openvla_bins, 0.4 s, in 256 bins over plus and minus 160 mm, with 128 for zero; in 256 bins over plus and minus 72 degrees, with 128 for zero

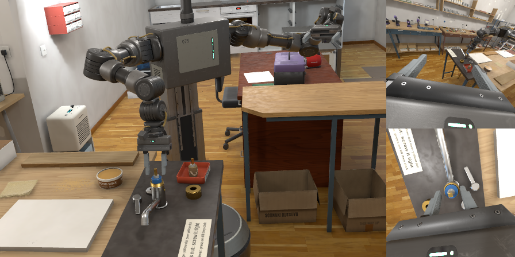R -128 147 1442, 4 100 8, -99 3 13, 45. L 517 -366 1728, -53 50 -68, -82 -11 56, 110. Base. Camera 800, -8 -92 -37

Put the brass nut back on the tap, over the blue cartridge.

128 126 127 128 128 128 169 128 128 128 128 128 128 255 128 128 128
